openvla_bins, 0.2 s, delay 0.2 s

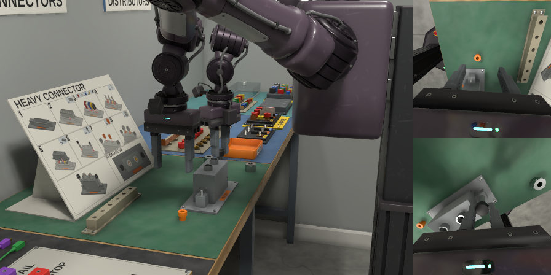R 34 34 1278, 1 96 27, 70 -19 68, 24. L -72 58 1058, 1 97 26, -93 -9 37, 63. Base. Camera 464, 0 -97 -26

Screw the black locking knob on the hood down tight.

128 128 128 129 210 152 1 128 128 128 128 128 128 146 128 128 128
